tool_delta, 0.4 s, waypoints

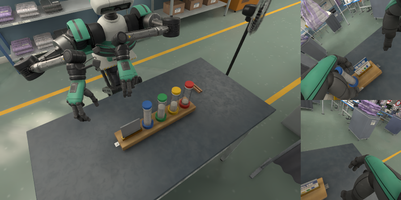R -245 539 409, 30 95 -9, -30 0 -95, 63, tips 15 8 124, 24 86 125, 6 86 125, -10 41 66, -21 39 59. L -120 539 528, -7 99 -10, -39 7 92, 46, tips 15 -16 124, 24 -77 125, 6 -77 125, -10 -40 66, -21 -39 59. Base. Camera 786, 0 75 66, 100 0 0

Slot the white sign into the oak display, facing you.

done
